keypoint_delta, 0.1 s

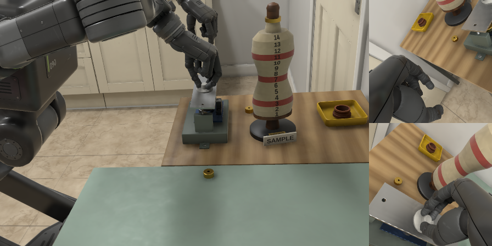R 8 396 919, 0 100 0, 98 1 -18, 7, tips 15 35 124, 24 56 125, 6 58 125, -10 43 56, -22 42 51. L 17 379 1169, 0 100 0, -80 0 60, 17, tips 15 -24 125, 15 -69 125, 6 -43 74, -10 -40 66, -21 -39 60. Base. Camera 518, -5 48 88, 99 10 0

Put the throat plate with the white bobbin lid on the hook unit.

R499503501507500498492500500t501512496i498493497m500494497r500499500l501499500 L500500500503500497496500502t501500500i500500500m500500500r500500499l500500499 B500500500
